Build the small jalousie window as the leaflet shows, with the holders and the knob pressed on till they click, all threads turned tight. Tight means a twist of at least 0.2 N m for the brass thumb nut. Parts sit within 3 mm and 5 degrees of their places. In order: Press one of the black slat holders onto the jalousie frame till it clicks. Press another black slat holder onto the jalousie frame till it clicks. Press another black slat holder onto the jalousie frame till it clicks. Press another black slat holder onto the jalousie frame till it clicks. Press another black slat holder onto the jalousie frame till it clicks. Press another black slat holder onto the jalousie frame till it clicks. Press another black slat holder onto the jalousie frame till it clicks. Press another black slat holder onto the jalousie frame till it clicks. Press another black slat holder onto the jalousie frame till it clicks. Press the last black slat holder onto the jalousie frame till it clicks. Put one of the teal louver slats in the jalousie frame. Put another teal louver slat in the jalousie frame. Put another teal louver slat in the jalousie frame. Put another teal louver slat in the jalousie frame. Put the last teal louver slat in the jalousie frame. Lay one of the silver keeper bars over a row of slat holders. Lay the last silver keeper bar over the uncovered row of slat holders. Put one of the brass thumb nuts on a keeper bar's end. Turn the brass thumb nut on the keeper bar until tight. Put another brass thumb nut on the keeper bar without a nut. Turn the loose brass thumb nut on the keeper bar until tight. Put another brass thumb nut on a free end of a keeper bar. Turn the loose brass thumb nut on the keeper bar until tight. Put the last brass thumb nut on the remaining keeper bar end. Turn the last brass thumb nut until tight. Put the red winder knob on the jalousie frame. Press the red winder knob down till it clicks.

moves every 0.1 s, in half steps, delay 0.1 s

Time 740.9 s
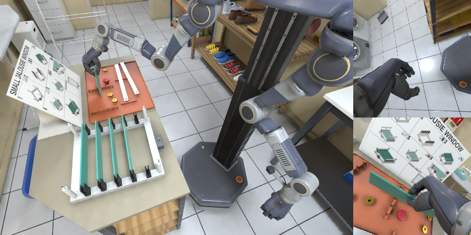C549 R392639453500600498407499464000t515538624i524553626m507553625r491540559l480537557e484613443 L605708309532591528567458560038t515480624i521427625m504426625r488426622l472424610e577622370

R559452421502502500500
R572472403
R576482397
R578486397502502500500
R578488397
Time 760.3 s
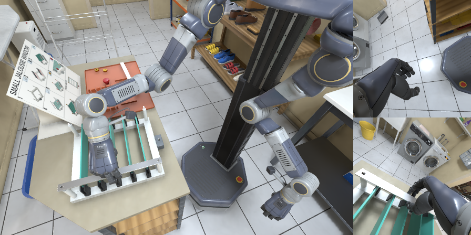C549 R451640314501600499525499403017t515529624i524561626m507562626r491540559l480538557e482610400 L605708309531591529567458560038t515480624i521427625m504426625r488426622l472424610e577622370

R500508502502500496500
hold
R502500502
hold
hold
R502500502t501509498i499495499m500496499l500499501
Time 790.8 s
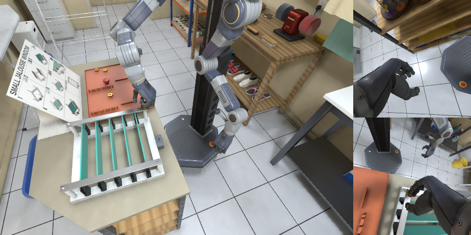C549 R462634390455588512585547477024t515526625i523564624m506565624r490540566l479539560e439592457 L564708385532591528568458560038t515480624i521427625m504426625r488426622l472424610e537622447

R500512512500616502500i502511502m501508503e503528524
R504512514500614500500i502511502
R506512512502614500500i502512502m501508503
R508512512502614500500i502512503m501508503
R510514510502614500500i502513503
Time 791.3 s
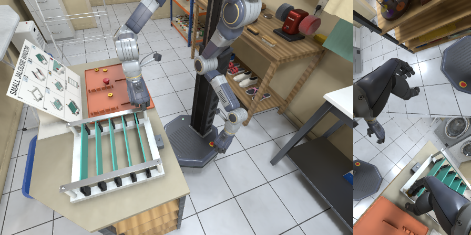C549 R463634393489589544521546414026t515526625i523566625m506567625r490540566l479539560e441600462 L564708385532591528568458560038t515480624i521427625m504426625r488426622l472424610e536622447

R512514508504614500500m500508503
R514514506504612500500i503514502e524522503
R514516502504612500500t500499500e524520501
R512516500502614498500i503514501e530522497
R512516498502614498500e536522493
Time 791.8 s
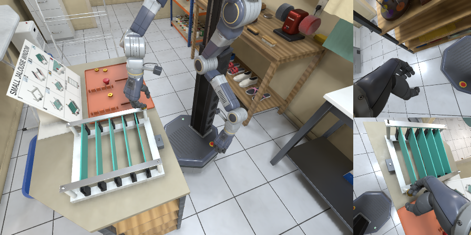C549 R467634392533589531435545439027t515525625i523566625m506568625r490540566l479539560e447605462 L564708385532591528568458560038t515480624i521427625m504426625r488426622l472424610e536622447

R510516496502614498500e538518491
R510516496502614496500i503514502e538514489
R506516494502610496500
R504516494502606498500i504514502m501507502e516498486
R504516494502606498500e484480486
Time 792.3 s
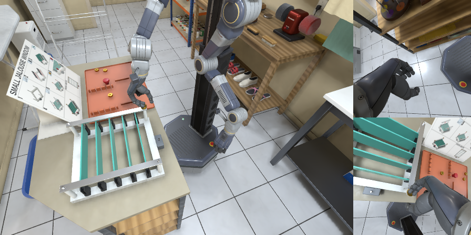C549 R468633389544589487414546523029t515525625i524568625m506569626r490540566l479539560e454607458 L564708385532591528568458560038t515480624i521427625m504426625r488426622l472424610e537622447

R500516494500610496500e472472487
R498516494500596496500i503514501e482480488
R500516496500554498500m500505502e494492496
hold
hold
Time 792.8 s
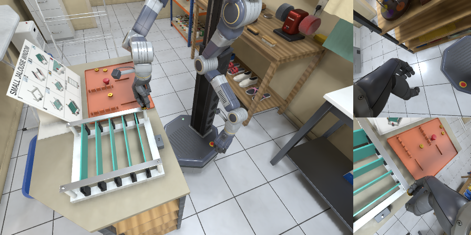C549 R467633387528589463445546569029t515525625i524569625m507569625r490540566l479539560e450601455 L564708385532591528568458560038t515480624i521427625m504426625r488426622l472424610e537622447

R500516500
R500512500i502513502m499504502
R500500500e484488500
R502492502500484498500e470476501
R502492506500440498500m500502501e464478507
R502494508500404498500i501507501m500497499e462480515
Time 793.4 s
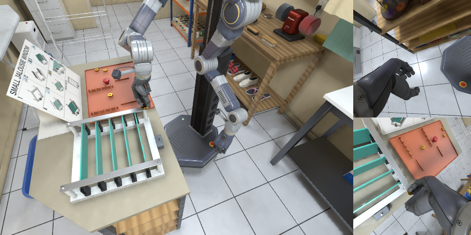C549 R468632387536589470432546557035t515525625i525576627m506573627r490540566l479539560e445597455 L564708385532591528568457560038t515480624i521427625m504426625r488426622l472424610e537622447

R502498512500390500500i500503500m500496498e462480517
R502500510498386500500i500501500m500496498e464480519
R500502510500386498500i500497500e466482519
R500500508500386498500i500496500e468480517
R500500508500386500500i499494499e470478515
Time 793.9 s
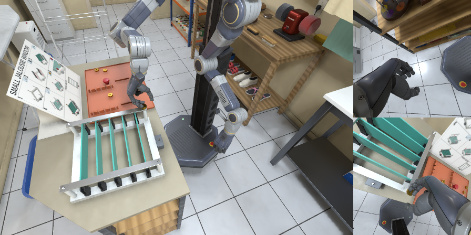C549 R468632390545588512414547478033t515525625i525576627m506569625r490540566l479539560e437593459 L564708385532591528568458560038t515480624i521427625m504426625r488426622l472424610e536622447

R498500510500386500500i499494499e474478513
R496500508500386500500i499495499e480480508
R494498506500386500500i500497499e484480504
R492498506500386500500
R492500504500386500500i500499500
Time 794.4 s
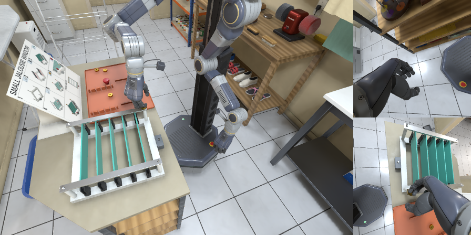C549 R465632393506588547488547413029t515525625i524569625m506569625r490540566l479539560e430586461 L564708385532591528568458560038t515480624i521427625m504426625r488426622l472424610e536622447

R492500502500386500500e494480492
R494500498500386500500e496476488
R494500498500388500500
R494498498500388500500
R496498496500386498500
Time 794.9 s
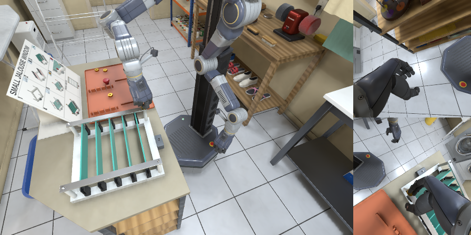C549 R462632392465588532565548440029t515525625i524568626m506569625r490540566l479539560e430582459 L564708385532591528568458560038t515480624i521427625m504426625r488426622l472424610e536622447

R498500494500386498500e508480478
R500500494500386500500
R500500494500386500500
R502500494500386500500e508482482
R504500496500386500500
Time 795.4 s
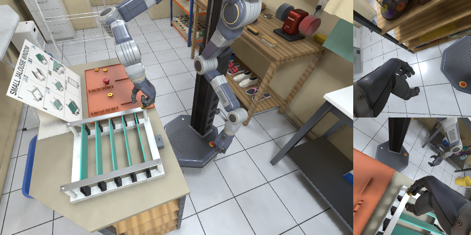C549 R461632388457588480580547538029t515525625i524568626m506569625r490540566l479539560e432576453 L564708385532591528568458560038t515480624i521427625m504426625r488426622l472424610e536622447

R506498496500386500500
R508498498500386500500e504480488
R508500500500386500500e500480492
R506502500500404500500e498484496
R504508500500448500500
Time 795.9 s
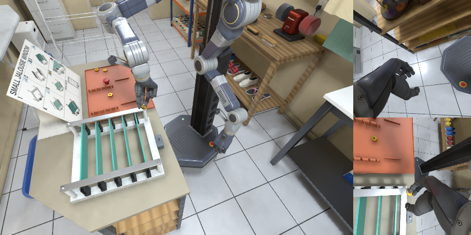C549 R465633386495588453509547588029t515525625i524568626m506569625r490540566l479539560e432572451 L564708385532591528568458560038t515480624i521427625m504426625r488426622l472424610e536622447

R500512502500490500500
R500514502500512500500
R498514502500534500500
R496514500500572500500
R494512500500602500500i500505501e504520504
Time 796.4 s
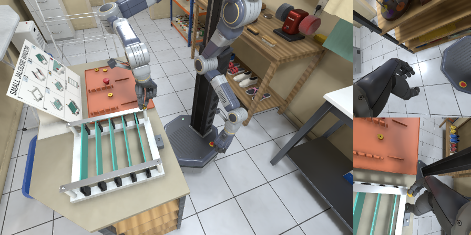C549 R464634387485588456527547584025t515525625i523564624m506566624r490540566l479539560e433574451 L564708385532591528568458560038t515480624i521427625m504426625r488426622l472424610e536622447

R492510500498614500500i500507501m501504502e500520508
R492510504498616500500i501508502e496520512
R494510506498614502500i501508502m501505503e494520516
R494510508498614502500i501509502m501506503e492522518
R496510510498616502500i501510502e492526522
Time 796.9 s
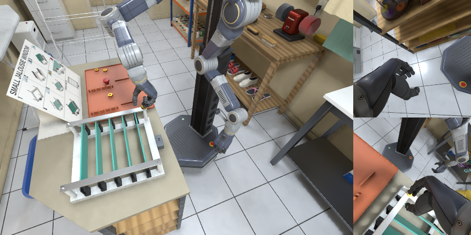C549 R462634389454588490586547518025t515525625i523564624m506566624r490540566l479539560e432578454 L564708385532591528568458560038t515480624i521427625m504426625r488426622l472424610e537622447

R496512512500616500500i501511502m501507503e492522520
R500512512500614500500i501512502e492520522
R502512512500614502500m500508503e492522522
R504512512502614502500i501513503e495524524
R506512512502614500500i502514503m501508504e498524520
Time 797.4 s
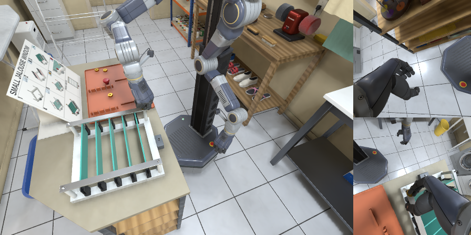C549 R462634392469589534558546433026t515525625i523565625m506567624r490540566l479539560e430583459 L564708385532591528568458560038t515480624i521427625m504426625r488426622l472424610e536622447

R508512510502614500500m501508504e500524518
R510514510502616500500i502514502m501508503e504524514
R510514508502616500500i502515502e510528510
R512514506502614500500e514528504
R512516502504614498500i503515502e518526498
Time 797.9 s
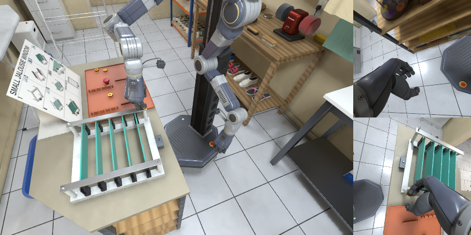C549 R466634393515589543470545416027t515525625i523566625m506568626r490540566l479539560e431588462 L564708385532591528568458560038t515480624i521427625m504426625r488426622l472424610e536622447

R512516500504614498500i503515501e522526495
R512516498502614498500i503516501m501508503e528528491
R510516496502614498500i503516501e530528489
R508514494502614498500e534528487
R506516494502614498500e536528487
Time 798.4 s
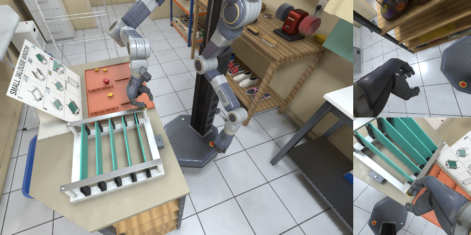C549 R468634391544589512415546475028t515525625i524568625m506568626r490540566l479539560e436593461 L564708385532591528568458560038t515480624i521427625m504426625r488426622l472424610e536622447

R504516492500614498500i503515502m501508502e538526487
R502516492500614498500e538524487
R500516494500614496500e540524487
R498516494500598496500e534522491
R498518498500554498500m500506502
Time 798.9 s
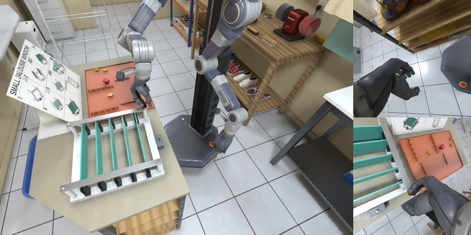C549 R467634387531589465440547565030t515525625i524569625m507570626r490540566l479539560e446599456 L564708385532591528568458560038t515480624i521427625m504426625r488426622l472424610e537622447

R500518500
R500518500500504498500m500505502
Ri502514502
R500512500
R502500500i502514502m500505502
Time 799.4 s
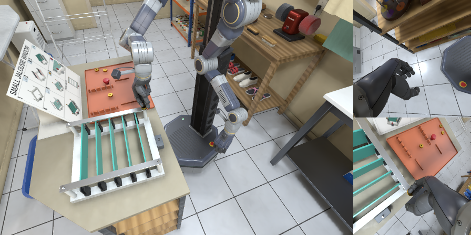C549 R467633387528589463445546569030t515525625i524569625m507570626r490540566l479539560e447599455 L564708385532591528568458560038t515480624i521427625m504426625r488426622l472424610e537622447

R502492502500484498500
R502492506500440498500i502511501m499502501
R502496510500404498500i501507500m499497499e464482515
R502500512500388500500i500503500m500495498e458478519
R500500510500386500500i500500499m500495498e462478519
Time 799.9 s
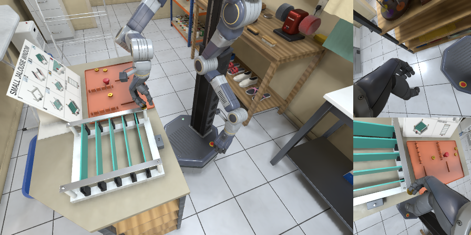C549 R469632388545589487415546525035t515525625i525578627m506571627r490540566l479539560e441595457 L564708385532591528568458560038t515480624i521427625m504426625r488426622l472424610e536622447

R500500510500386498500i500498500e466480519
R500500508500386498500i500496500e468480517
R498500508500386500500i499493500e470478515
R498500510500386500500i499493499e474478511
R496498510500386500500i499494499e478480508
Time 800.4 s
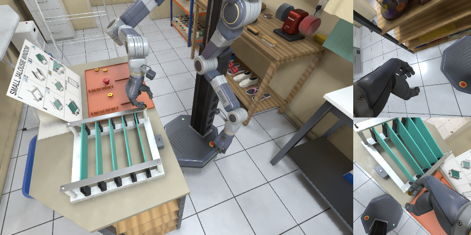C549 R468632392533588534438547437030t515525625i524572626m506569625r490540566l479539560e433590461 L564708385532591528568458560038t515480624i521427625m504426625r488426622l472424610e536622447

R494498506500388500500e482480506
R492500504500388500500
R492500502500386500500
R494500502500386500500e492480494
R494500500500386500500
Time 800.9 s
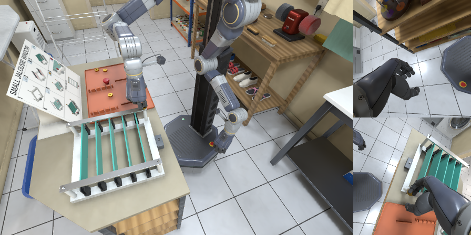C549 R464632393486588545526548416029t515525625i524569626m506569625r490540566l479539560e430584461 L564708385532591528568458560038t515480624i521427625m504426625r488426622l472424610e536622447

R494500498500386498500
R494498498500386498500e504482484
R496498496500386500500
R498500494500386500500
R500500494500386500500e508480480
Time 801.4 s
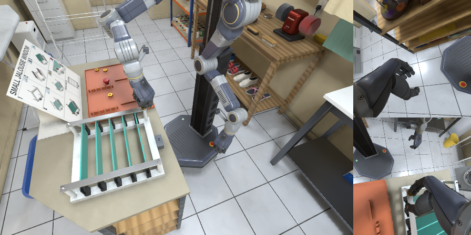C549 R461632390454588510586547483029t515525625i524568626m506569625r490540566l479539560e431580456 L564708385532591528568458560038t515480624i521427625m504426625r488426622l472424610e536622447

R500500494500386500500
R502500494500388500500
R504500496500388500500e506484486
R506498496500386500500
R506498498500386500500
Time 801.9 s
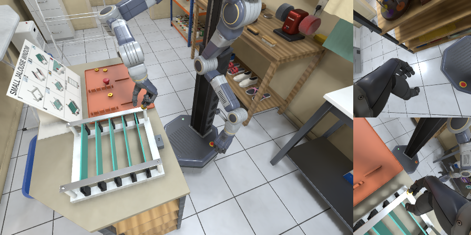C549 R462632387469588464556547568029t515525625i524568626m506569625r490540566l479539560e433575452 L564708385532591528568458560038t515480624i521427625m504426625r488426622l472424610e536622447

R508500500500386500500e500480492
R506502500502404500500e498480496
R504506500502448500500
R502512502500488500500
R500516502500512500500
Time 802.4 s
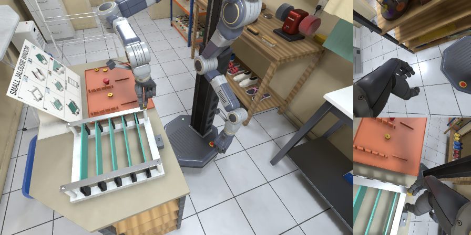C549 R465634386498588453503547588028t515525625i524567625m506568625r490540566l479539560e433572451 L564708385532591528568458560038t515480624i521427625m504426625r488426622l472424610e536622447

R500516502500536500500
R496514500498572500500
R494512498498600500500i501505501e502518506
R494510500498612500500i501507502m501504502e498518510
R492510502498616500500i501508502m501505503e496520512
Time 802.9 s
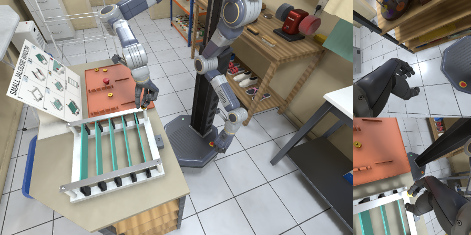C549 R463634387472589462551547572025t515525625i523564624m506565624r490540566l479539560e433575451 L564708385532591528568458560038t515480624i521427625m504426625r488426622l472424610e537622447

R492510504498616500500i501509502m501506503e494522516
R494510506498616502500i501510502m500506503e492522520
R496512510498614502500i501510502m500507503e490522522
R496512510500614502500i501511502e491522524
R498512512500614502500i501512502m501508503e493524524
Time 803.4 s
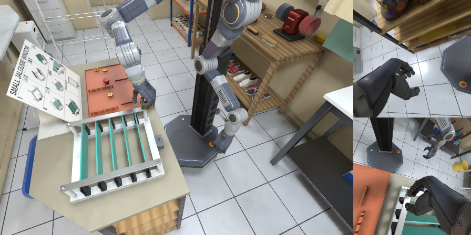C549 R462634390454588510586547481025t515525625i523564625m506566624r490540566l479539560e431580456 L564708385532591528568458560038t515480624i521427625m504426625r488426622l472424610e537622447

R500512512500616502500e493524524
R502512512500616500500i502513502m501508503e494522522
R506512512502614500500i502513502m501508503e498524520
R508514510502614500500i502514502m501509503e502524516
R510514508502614500500e506526512
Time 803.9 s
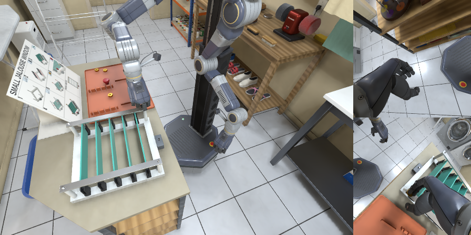C549 R463634393487589544526546415026t515525625i523566625m506567625r490540566l479539560e430585461 L564708385532591528568458560038t515480624i521427625m504426625r488426622l472424610e536622447

R510514508502614500500i502514502e510526508
R512514506504614500500i502514502e514526504
R512514502504614500500i502514502e518526498
R512514500502614498500i502514502m501508503e522528495
R510514498502614498500i502515502e526528493
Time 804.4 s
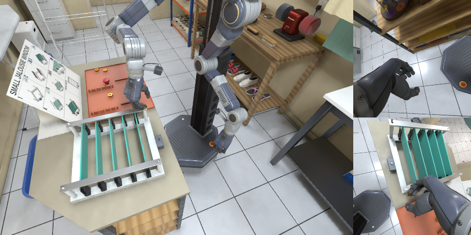C549 R467634392532589533439546436028t515525625i523567625m506568625r490540566l479539560e433591462 L564708385532591528568458560038t515480624i521427625m504426625r488426622l472424610e536622447

R510516496502614498500e532528489
R508516494502614498500e534528487
R506516494502614498500e536526487
R504516494502614498500i503515502e538526485
R502516494500614498500e540526487
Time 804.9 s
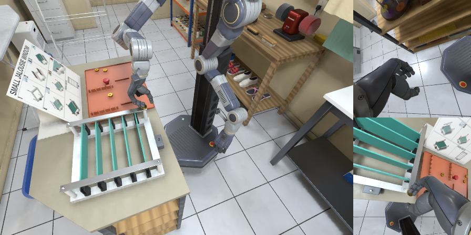C549 R468634389544589488414546521028t515525625i523568625m506569625r490540566l479539560e441597458 L564708385532591528568458560038t515480624i521427625m504426625r488426622l472424610e537622447

R500516494500614496500i503515502e540524487
R500516494500598496500e534520491
R500516498500554498500
R500518500500518498500m500506502
Ri502515501
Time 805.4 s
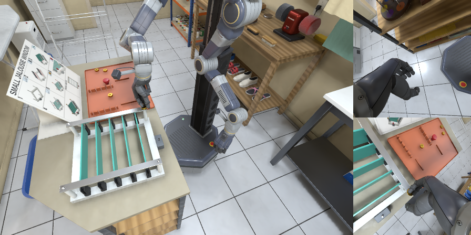C549 R467634387528589463444546569029t515525625i524568626m507570626r490540566l479539560e447599455 L564708385532591528568458560038t515480624i521427625m504426625r488426622l472424610e537622447

Rm500505502
R502512500
R502500500m500505502
R502492502500484498500
R502492506500440500500i501511502e476488509
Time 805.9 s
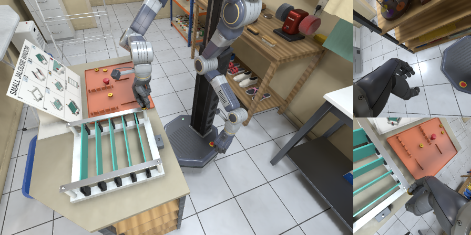C549 R468633386531589465442546567034t515525625i525575626m507573627r490540566l479539560e447599455 L564708385532591528568458560038t515480624i521427625m504426625r488426622l472424610e536622447

R502496510498404500500i501507501m500497499e462482515
R502498512500388498500i500503500m500495498e462482519
R500500512500386498500i501500500e464480519
R500502510500386500500i500497500m500497499e464480519
R500502508500386500500i500495500e468480517
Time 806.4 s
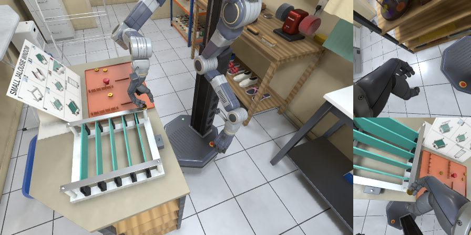C549 R468632390546588507412547487034t515525625i525578627m507569626r490540566l479539560e437593459 L564708385532591528568458560038t515480624i521427625m504426625r488426622l472424610e536622447

R500500508500386500500i499494499e472480515
R498500508500386500500i499494499e474478513
R494500508500386500500i499495499e478478508
R492498508500388500500i500496500e482480506
R492498506500388500500i500498500e486480502
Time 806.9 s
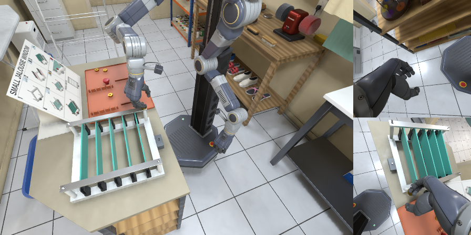C549 R466632393516588544470547417029t515525625i524569626m507568625r490540566l479539560e431588462 L564708385532591528568458560038t515480624i521427625m504426625r488426622l472424610e536622447

R492500502500386500500e490480496
R494500500500386500500e494480492
R494500500500386500500
R494500500500386500500
R494500498500386500500
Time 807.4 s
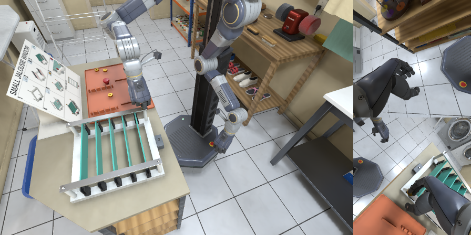C549 R462633392468588535558547434029t515525625i524569626m507568625r490540566l479539560e430583459 L564708385532591528568458560038t515480624i521427625m504426625r488426622l472424610e536622447

R496498496500386500500e504478480
R498498494502386500500
R500500494502386500500
R502500494500386498500e510484482
R502498494500386498500
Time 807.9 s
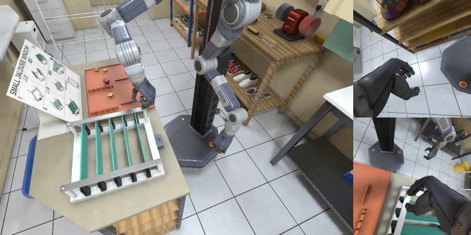C549 R461633389454588489586547520029t515525625i524569626m507568625r490540566l479539560e432578454 L564708385532591528568458560038t515480624i521427625m504426625r488426622l472424610e536622447

R504500496500386500500
R506502496500388500500e504480486
R506498498500388500500
R506498498500386500500
R506502500500404500500
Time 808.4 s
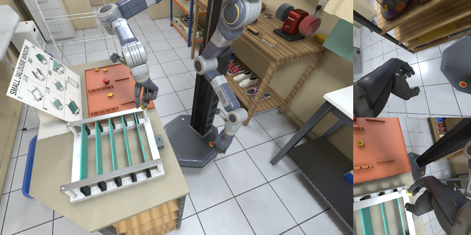C549 R464633386487588455523547585029t515525625i524569626m507568625r490540566l479539560e433573451 L564708385532591528568458560038t515480624i521427625m504426625r488426622l472424610e536622447

R504506502500448500500
R502512502500488500500
R500514502500512500500e502502498
R500516500500536500500i500501500e504506498
R496514498500572500500i500503500e506516502
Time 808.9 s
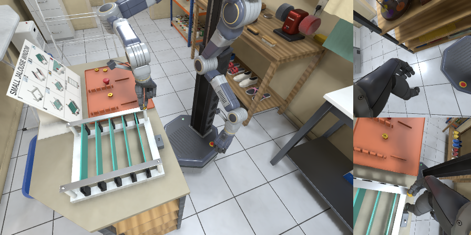C549 R464634386492588454514547587025t515525625i523564625m507566624r490540566l479539560e433573451 L564708385532591528568458560038t515480624i521427625m504426625r488426622l472424610e536622447

R494512498498602500500i501505501m500503501e504522506
R494510500498614500500i501506501e500522510
R494510502498616500500i501507502m500505502e496522514
R494510504498616502500e494522516
R494510506498618502500i501508502m500506503e492522520
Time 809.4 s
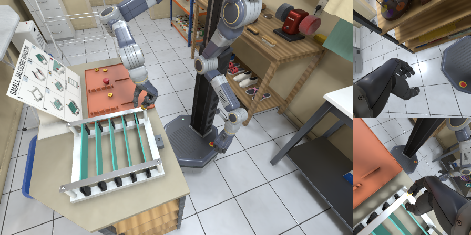C549 R462635388457588482581547535025t515525625i523565624m506566624r490540566l479539560e433578453 L564708385532591528568458560038t515480624i521427625m504426625r488426622l472424610e537622447

R496512508498618502500i501509502e491522524
R496512510498616502500i501510502m500506503e491522524
R498512512500616500500m499507503e493524524
R500512512500616500500i501511502e493524524
R502512512500616502500i502512502m500508503e496524520
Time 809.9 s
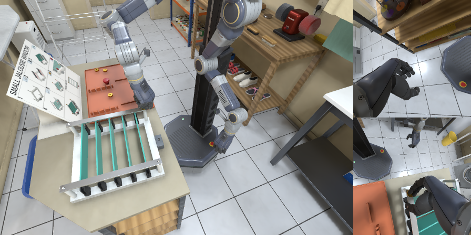C549 R462634391461589525575546453026t515525625i523565625m506566625r490540566l479539560e431581457 L564708385532591528568458560038t515480624i521427625m504426625r488426622l472424610e537622447

R504512510502616502500e498524520
R506512510502616500500i502512502e502524516
R508514508502616500500i502512502m500508503e506526512
R510514506502616500500i503512502e510526508
R510514506504616500500i503513502e514526504
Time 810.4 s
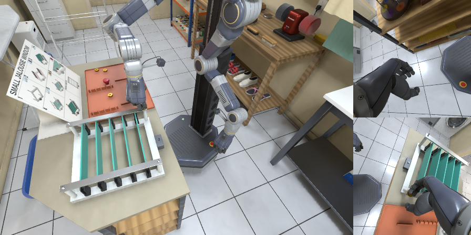C549 R465634393507589545485545412027t515525625i523567625m506568625r490540566l479539560e431588462 L564708385532591528568458560038t515480624i521427625m504426625r488426622l472424610e536622447

R510514504504616500500m501508503e520526500
R510514502502616498500i503513502e524528495
R510516500502616498500e526528493
R510516500504616498500e532528487
R508516500504616496500i502512502m500505503e536530487
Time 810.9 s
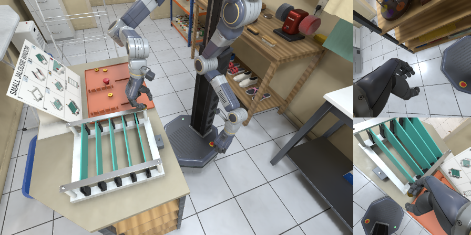C549 R468634390543589514416545470030t515525625i524569626m507571626r490540566l479539560e436594460 L564708385532591528568458560038t515480624i521427625m504426625r488426622l472424610e537622447

R508520498502616496500e538530487
R506526500502612496500m499504503e540530489
R506532500502608496500i501512501m499503502e540530491
R506532500502606496500e540526491
R508530500502590496500
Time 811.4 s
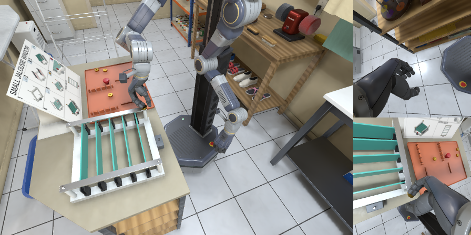C549 R466635387534589469431546556026t515525625i524565625m507566624r490540566l479539560e445599457 L564708385532591528568458560038t515480624i521427625m504426625r488426622l472424610e536622447

R510528500502550494500i502516502
Ri502517503m499508505
R512526502500504496500i502518503m499509505
Ri502519503
Ri502520502m499510504
R512524502t500506500i501503502m500499502
